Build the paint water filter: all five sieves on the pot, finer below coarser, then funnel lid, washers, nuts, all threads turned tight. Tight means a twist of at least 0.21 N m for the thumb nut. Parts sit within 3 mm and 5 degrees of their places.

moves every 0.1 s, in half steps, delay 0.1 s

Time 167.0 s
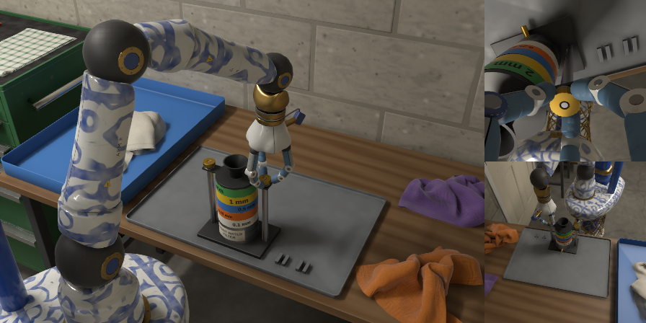C535 R506682488494600502521504402021t500482647i517505645m486515646e450586442

Rt501514493i480506493
Rt501511495i486499495m511484492
R497500501500498500500t500505498i498495498m503495498
R497500501500496500500t500501500i502497500m500501500
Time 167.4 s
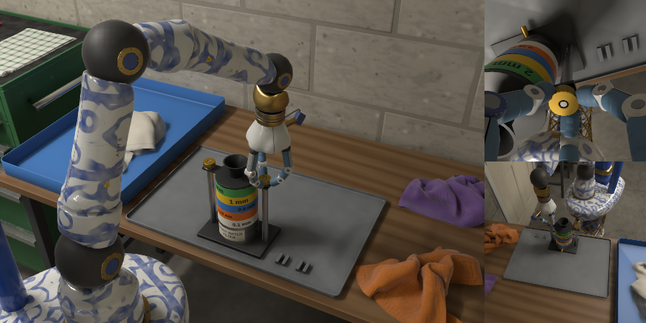C535 R505682488494600503520504402022t500480647i514511645m486514646e449586441

R497500501500494500500t500500499i502498500m498501501
R499500502t500499499i503498499m497501500
R500500500499498502500t500498499i503498499m497501500
Rt500495500i506499500m494501500
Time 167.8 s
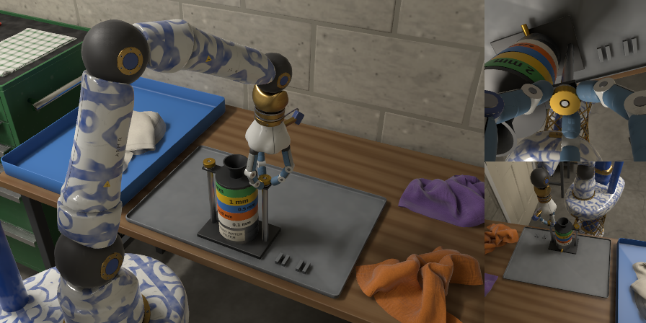C535 R505682488494600502523504403026t500479646i518509645m485516646e449586441

Ri506502501m494499500
Ri503503501m495498500
Ri500503501m497498500
Ri499502501
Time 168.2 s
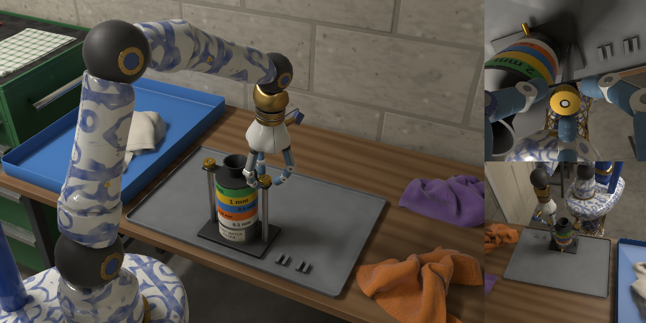C535 R505682488493600502524504403036t500474647i523511646m478514646e450586442

R500500500m499499500
Ri500501500
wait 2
R500488500501500498500
R500472500499500497500t500497500i502502500m497501500
R497448496497500496500t500492500i507504500m493504500
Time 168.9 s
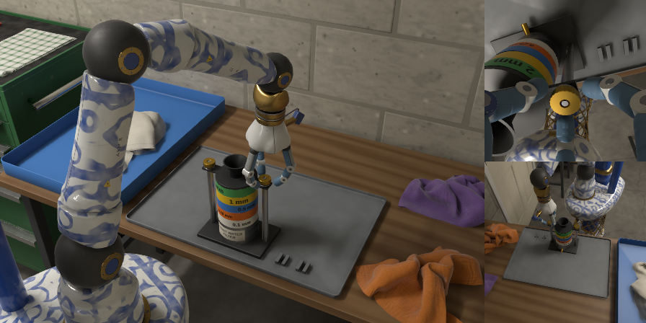C535 R505681488494600502524504403036t500474647i523513647m478513646e449586441

R494430494498500495500t500487500i511507500m488507500
R486416488498500495500t500484500i514508500m485508500
R478408478497500494500t500483500i516509500m484509500
R468414471t500486500i513508500m487507500
